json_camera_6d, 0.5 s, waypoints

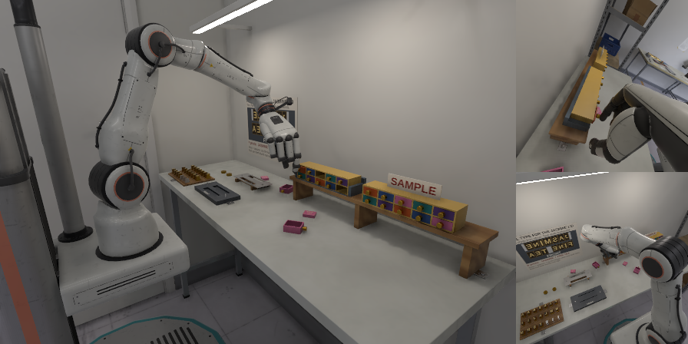R 112 -23 1023, 17 93 32, 36 25 -90, 27, tips 22 33 176, 21 101 178, 8 62 105, -14 57 94, -31 56 84. Base. Camera 405, -4 -96 -28
{"arm": {"position": [0.112, -0.023, 1.023], "rotation": [0.916, -0.270, 0.298, 0.365, 0.245, -0.898], "gripper": 0.027, "thumb": [0.022, 0.033, 0.176], "index": [0.021, 0.101, 0.178], "middle": [0.008, 0.062, 0.105], "ring": [-0.014, 0.057, 0.094], "little": [-0.031, 0.056, 0.084]}, "base": [0.000, 0.000, 0.000]}

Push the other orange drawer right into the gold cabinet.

{"arm": {"position": [0.121, -0.025, 1.027], "rotation": [0.915, -0.273, 0.298, 0.366, 0.246, -0.897], "gripper": 0.027, "thumb": [0.022, 0.033, 0.176], "index": [0.021, 0.100, 0.178], "middle": [0.008, 0.062, 0.105], "ring": [-0.014, 0.057, 0.094], "little": [-0.030, 0.056, 0.085]}, "base": [0.000, 0.000, 0.000]}
